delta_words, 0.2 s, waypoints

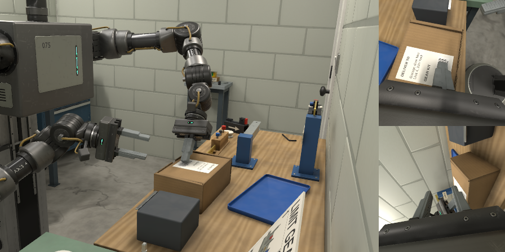R -108 321 905, 98 16 -7, -16 98 8, 44. L 5 383 996, -19 76 -62, -90 11 42, 0. Base. Camera 482, 1 27 96, 100 -4 0

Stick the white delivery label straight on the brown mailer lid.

R right 2 down 1 near 1 tipaway 0 L right 1 down 4 near 1 tipaway 0 open 1 B500500500
